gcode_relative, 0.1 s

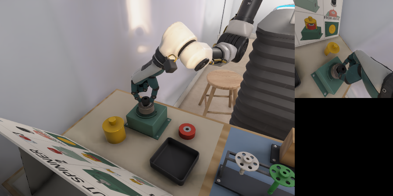R 527 -343 116, 0 0 -100, 55 -83 0, 13, tips 15 27 124, 16 66 125, 7 44 66, -9 40 59, -21 40 53. Base. Camera 861 -9 486, -57 -55 -61, -65 76 -8

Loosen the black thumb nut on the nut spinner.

G91 G1 X0.4 Y0.1 Z0.1 A0.0 B0.0 C11.6 S0.4
M100 (middle) 0.0 0.0 -1.6
